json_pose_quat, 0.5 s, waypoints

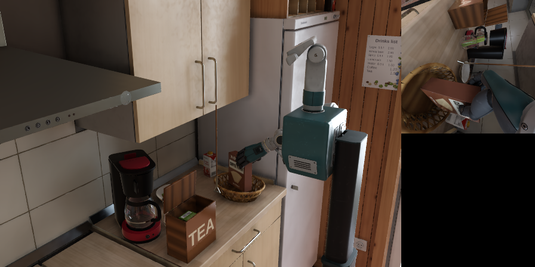R 430 -190 177, 65 -24 -72, 34 94 -1, 40, tips 16 18 124, 21 72 125, 4 73 125, -12 72 122, -28 71 109. Camera -448 1336 985, 56 -75 -35, -81 -59 -2
{"arm": {"position": [0.430, -0.190, 0.177], "rotation": [0.370, 0.159, 0.913, -0.069], "gripper": 0.040, "thumb": [0.016, 0.018, 0.124], "index": [0.021, 0.072, 0.125], "middle": [0.004, 0.073, 0.125], "ring": [-0.012, 0.072, 0.122], "little": [-0.028, 0.071, 0.109]}}

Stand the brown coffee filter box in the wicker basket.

{"arm": {"position": [0.427, -0.190, 0.137], "rotation": [0.384, 0.155, 0.907, -0.080], "gripper": 0.025, "thumb": [0.014, 0.041, 0.119], "index": [0.021, 0.061, 0.123], "middle": [0.004, 0.067, 0.124], "ring": [-0.013, 0.069, 0.122], "little": [-0.027, 0.069, 0.109]}}
